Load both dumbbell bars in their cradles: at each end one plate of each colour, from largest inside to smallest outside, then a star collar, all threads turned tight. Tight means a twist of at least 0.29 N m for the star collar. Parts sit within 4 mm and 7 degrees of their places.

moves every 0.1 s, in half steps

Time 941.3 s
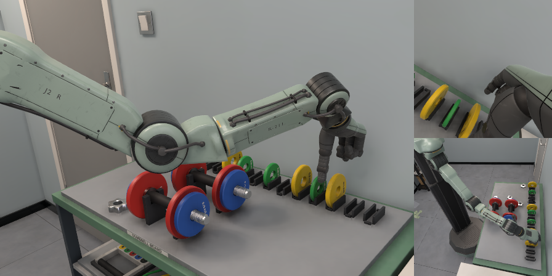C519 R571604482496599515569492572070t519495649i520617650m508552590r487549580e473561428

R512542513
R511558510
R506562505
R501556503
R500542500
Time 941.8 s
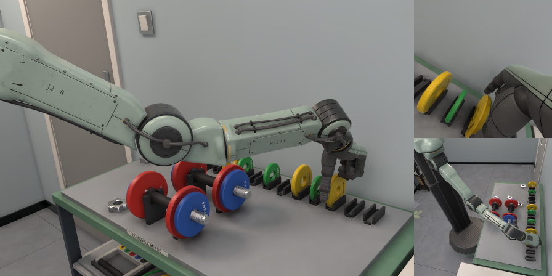C519 R572618484495599515569492572070t519495649i520617650m508552590r487549580e475558429

R499524497
hold
R500500500
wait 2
Rt500503500i500496500
Rt500507500i500493500
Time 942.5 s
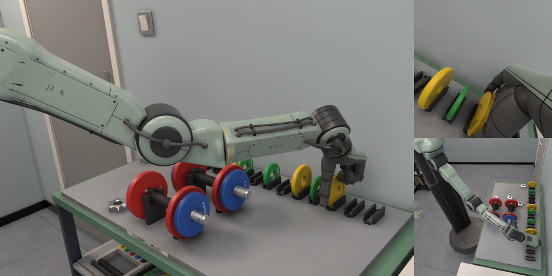C519 R572621484496599515569492572067t519497649i520615651m508552590r487549580e475558429

Rt500510499i500490499
Rt500509499i500491499
Rt500509500i500491500
Rt500506501m500500499r500500499
Rt501522500i502477500m500500497r500500497
Rt502538496i503461496m500499496r500500496
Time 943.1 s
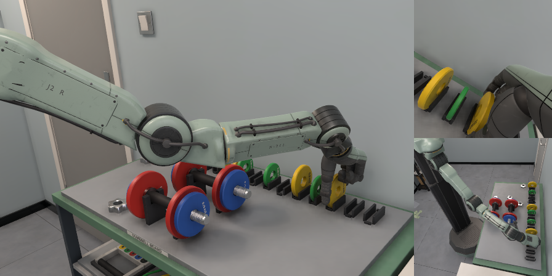C519 R572621484496599515569492572054t519506649i520606650m508552588r487549578e475558429

Rt503544494i504457494m500500496
Rt503544493i505456493m500500496r500500497
Rt503544493i505456493m500500496r500500497
Rm500500496r500500497
Rm500500496r500501497
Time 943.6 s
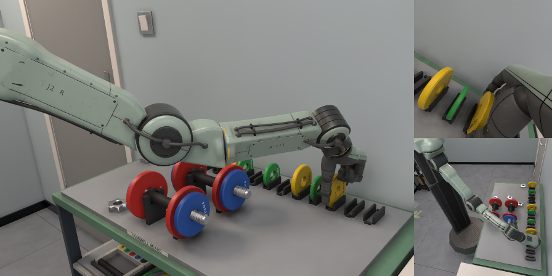C519 R572621484496599515569492572053t520507649i520606650m508552581r487549573e475558429

Rm500500496r500501497
hold
Rm500501497r500501497
R500498500
R500486500
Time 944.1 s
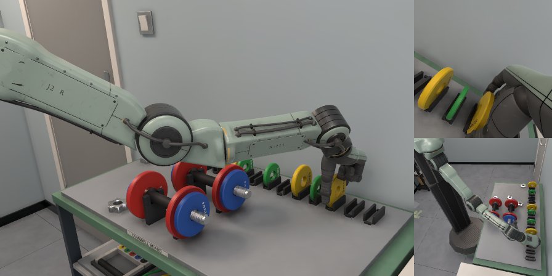C519 R572621484496599515569492572053t520507649i520606650m508553577r487550569e475558429

R500470500t502544493m500501499r500501498
R496440498
R487420495
R467432490
R449458486
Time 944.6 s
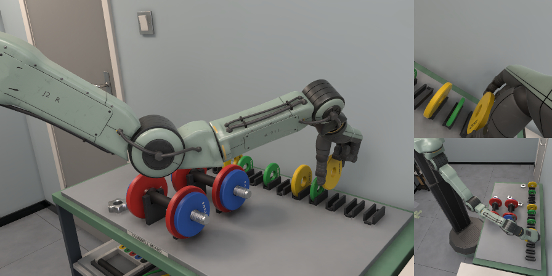C519 R567606483496599515569492572054t519507649i520606650m508554576r487551567e471563428

R439474483
R431478481
R420482477
R410488475
R402498473
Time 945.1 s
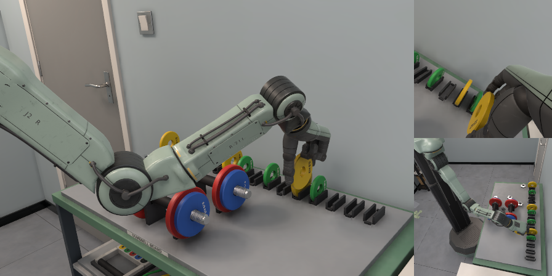C519 R546602477497599515569491572054t519507649i520606650m508554576r487551567e455578424

R398512471
R400524472
R411530477
R427534490
R447536503
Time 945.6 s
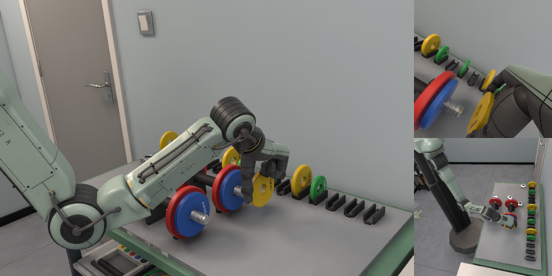C519 R522610471497599515569492572054t519507649i520606650m508554576r487551567e432591418

R467534512
R482524513
R492510507
hold
hold
hold
